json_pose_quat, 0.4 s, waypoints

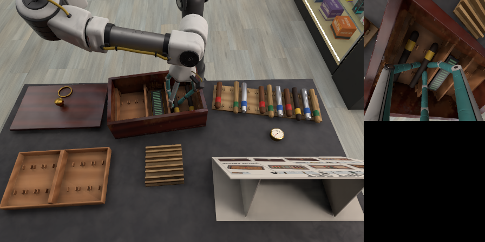R 342 -314 893, -9 -19 -98, -41 -89 21, 21, tips 0 -18 199, 13 8 198, -14 9 199. Base. Camera 775 -543 1541, -45 27 -85, 54 84 -2
{"arm": {"position": [0.342, -0.314, 0.893], "rotation": [0.105, 0.971, -0.212, -0.024], "gripper": 0.021, "thumb": [0.000, -0.018, 0.199], "index": [0.013, 0.008, 0.198], "middle": [-0.014, 0.009, 0.199]}, "base": [0.000, 0.000, 0.000]}

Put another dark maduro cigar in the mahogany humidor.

{"arm": {"position": [0.342, -0.314, 0.892], "rotation": [0.104, 0.971, -0.212, -0.024], "gripper": 0.020, "thumb": [0.000, -0.019, 0.199], "index": [0.014, 0.008, 0.198], "middle": [-0.014, 0.010, 0.199]}}
